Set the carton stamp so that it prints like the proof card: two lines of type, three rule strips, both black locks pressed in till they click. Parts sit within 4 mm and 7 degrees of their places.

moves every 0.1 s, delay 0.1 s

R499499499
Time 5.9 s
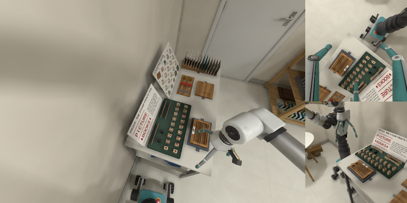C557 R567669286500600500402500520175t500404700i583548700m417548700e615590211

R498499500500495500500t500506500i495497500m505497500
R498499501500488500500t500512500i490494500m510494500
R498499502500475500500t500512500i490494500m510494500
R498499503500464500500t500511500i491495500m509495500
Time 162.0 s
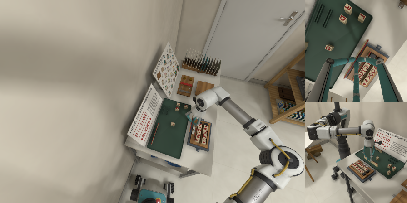C557 R571711342502600504595499468002t500491699i506504699m495504699e619636269

R543501464500500498500i496498498
R530506473
R517510484
R506509493i497496499m504497499
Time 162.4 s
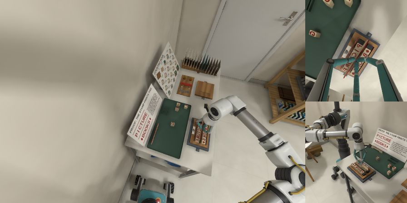C557 R584712331504600505595498468002t500491699i505505699m495504699e629639254

hold
hold
Ri496497498m503497498
R498499500
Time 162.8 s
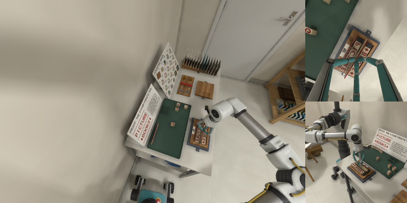C557 R585714330504600504595498468002t500491699i506504700m495504700e630640252

hold
hold
hold
R499499500i495498498
hold
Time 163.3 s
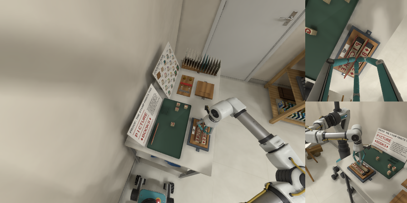C557 R585715330504600504595497468002t500491699i506504699m495504699e630640252

hold
Ri497496499
hold
hold
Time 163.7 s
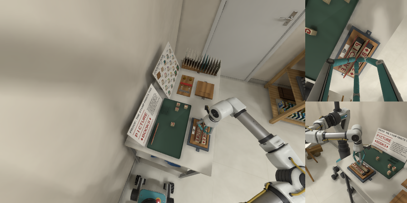C557 R585715331504600504595497468002t500491699i505505699m495504699e630640252

R499503498501498496500
R499508497502496492500e499496501
R499510497502496492500i496497498
R499508498
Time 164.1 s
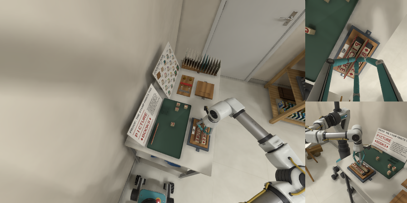C557 R586716330508600505595494470002t500491699i505505699m495504699e630640253

R499505499
R499504499
R498502499500500501500t500504499i495498498
R497501499501500502500
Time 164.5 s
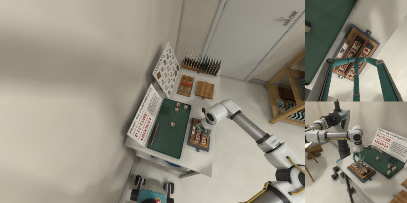C557 R586718330511599506595491471002t500491699i505505699m495504699e630639253

R499501499501500503500i497496499m504498499
R500501497500500505500i497496498m504496498
R501501497499500505500
R501502498498500505500m504496498
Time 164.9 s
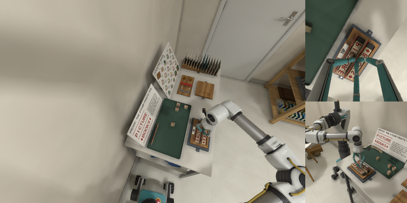C557 R586719330508599507596494471002t500491699i505505699m495504699e631640252

R501502500497500505500
R501502501496500505500
R501501501
hold
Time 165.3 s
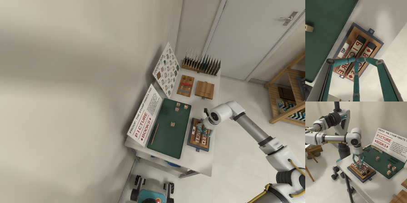C557 R586721329502600503596499472002t500491700i505504699m495504699e631642251

R499498500
hold
hold
hold
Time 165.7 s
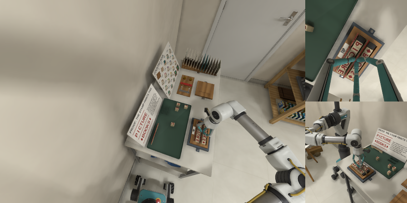C557 R586721329500600502596500472002t500491700i505504699m495504699e631642251

hold
R500498499
hold
hold
hold
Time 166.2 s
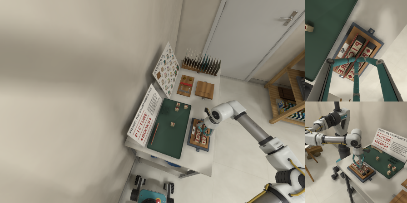C557 R586721329501600502596500472002t500491700i505504699m495504699e631642251

Rt500504499i498498499m503498499
Rt500501500i499499500m501499500
Rt500499500i501500500m499500500
Rt500499500i501501500m499501500
Rt500498500i502501500m498501500
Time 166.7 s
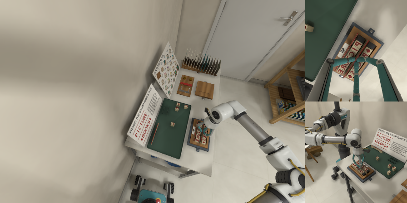C557 R587720329501600502596500472004t500489700i506505699m494505700e631642251

Rt500498500i502501500m498501500
Rt500495500i505502500m494503500
Ri506502500m493503500
hold
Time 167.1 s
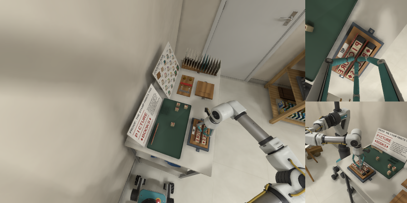C557 R587720329501600502596500472013t500485700i510507699m490507699e631642251

hold
R498498499
R497491499i501500500
R494485499
R482484499
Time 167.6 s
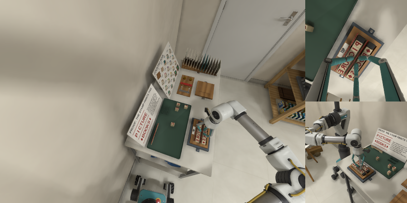C557 R586720329501600502596500472019t500484700i514508699m486508700e631642251

R467489499499500500500
R451495500e485492525
R442499500499501500500
R438500500
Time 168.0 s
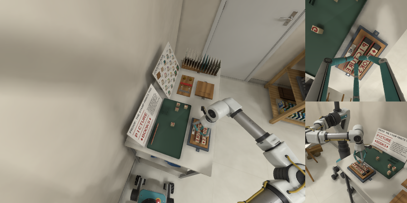C557 R577716329500600502596500472020t500484700i514508699m486508700e628640256

R437501499
R437501500500501500500
R436501499e470494535
R436501499500501501500e467494535
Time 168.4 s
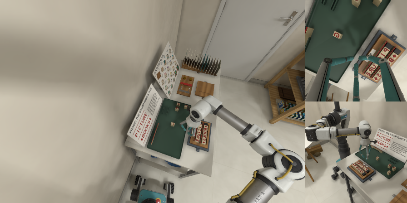C557 R556717329501600501596499471020t500484700i514508699m486508700e620637268

R437501499500501501500
R437502499
R437501500500501501500
R437501500
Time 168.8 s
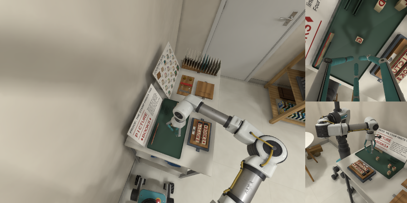C557 R535718329501600501595500469020t500484700i514508699m486508700e608635280

R438501499500501500500e457497529
R442503499499501500500
R449504499
R465508500500501501500
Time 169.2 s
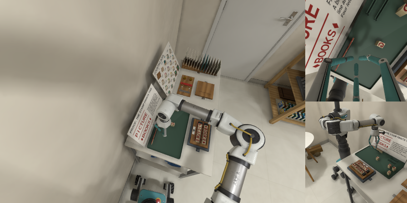C557 R514719329501600500595499468020t500484700i514508699m486508700e592634291

R481512500
R493510499
hold
hold
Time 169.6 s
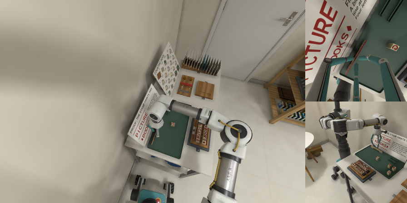C557 R505722329500600500595500467020t500484700i514508699m486508700e586636295

hold
R499501497
R499504496
R499506496
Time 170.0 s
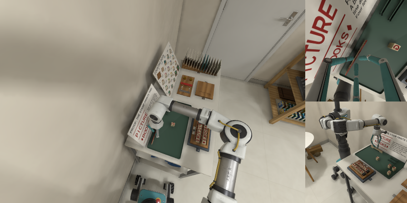C557 R505723329500600500595500468020t500484700i514508699m486508700e586636295

R499508498
R499508499
R499508499
hold
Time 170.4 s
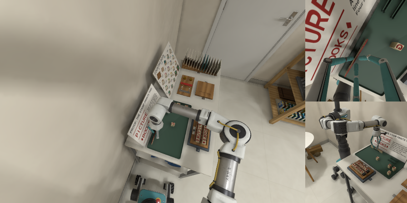C557 R505726328500600500595500468020t500484700i514508699m486508700e586638295

hold
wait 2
Rt500506499i496498500m504497500
hold
Rt500506500i496498500m504497500
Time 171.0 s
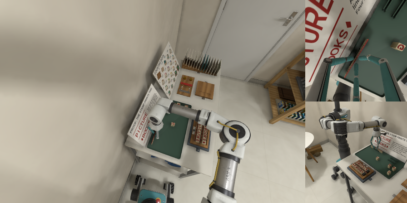C557 R505727328500600500595500468018t500485700i513508699m487508700e586638295

Rt500504500i496498500m505497500
Rt500504500i496498500
Rt500499500i496498500m505497500
Rt500499500i501500500m505496500
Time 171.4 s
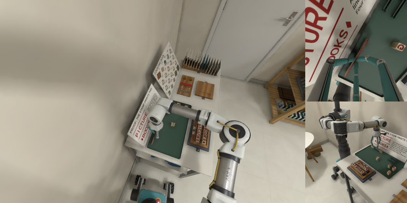C557 R505727328500600500595500468006t500491700i508505700m492505700e586638295

Rt500503499i499498499m503498499
Rt500507498i495497498m505497497
hold
Rm504495497
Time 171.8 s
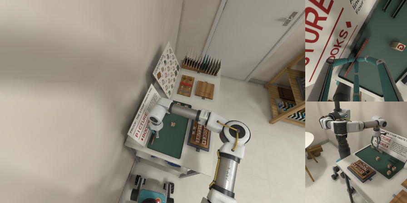C557 R505727328500600500595500468003t500491700i507505699m495504700e586638295

hold
Rm503496498
hold
R499494499
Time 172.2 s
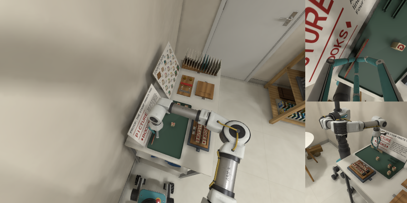C557 R505727328500600500595500468002t500491700i506504699m495504699e586638295

R499484499
R500470499
R502458499
R513458499500500499500
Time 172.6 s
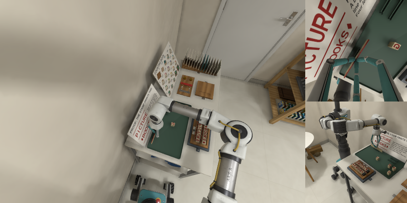C557 R505721328500600500595500468002t500491700i506505699m495504699e587636295

R529469499e524486483
R547483498500500499500e536493477
R559493498501500499500e546500471
R564497497e547503468
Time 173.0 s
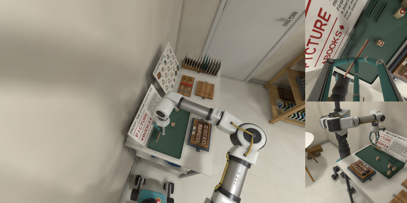C557 R517711328500600500595500468002t500491700i506505699m495504699e594631290

R565499497
R565499497500500499500
R565499497501500498500
R565499498
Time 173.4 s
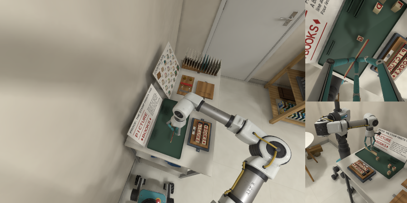C557 R539711327501600501595500468002t500491700i506505699m495504699e610632278

R565499498e535508461
R565498498e532509461
R565498498501500498500e529508461
R565499497e527508460
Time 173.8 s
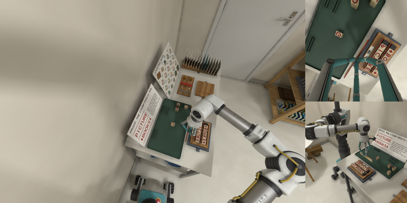C557 R562711327502600502595499468002t500491700i506505699m495504699e622635264

R565499497501500498500
R563499497
R559499498
R546504498501500499500
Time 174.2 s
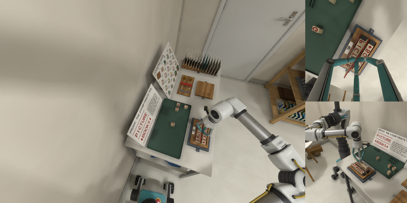C557 R585711327503600504595498468002t500491700i506505699m495504699e630638251

R530509499
R514510499
hold
hold
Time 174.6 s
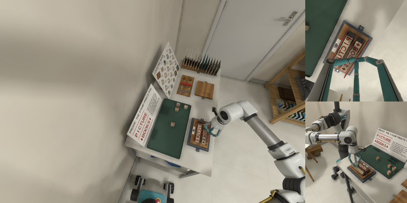C557 R595714327503600504595498468002t500491700i506505699m495504699e634641245

hold
R498499499
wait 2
R499504498501499496500
R499509496502498492500
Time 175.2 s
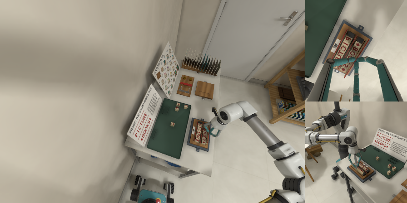C557 R595714327504600504595498468002t500491700i506505699m495504699e634641245

R499511496502498492500
R499509497
R499506499
hold
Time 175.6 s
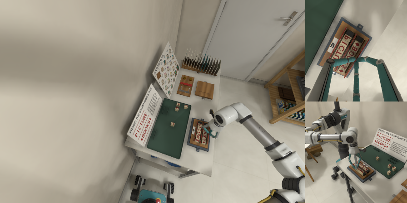C557 R596717326511599507595491469002t500491700i506505699m495504699e634641245

R498501500500500501500
R498501499501500502500
R499501498501500504500
R500501497501500505500
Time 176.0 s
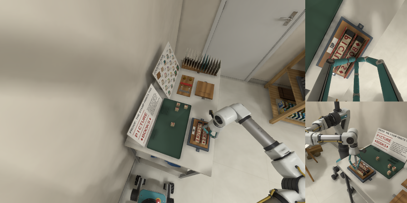C557 R596719326511599507595492469002t500491700i506505699m495504699e634642245

R501501498499500505500
R501502498497500505500
R501502500496500505500
R501502500496500504500
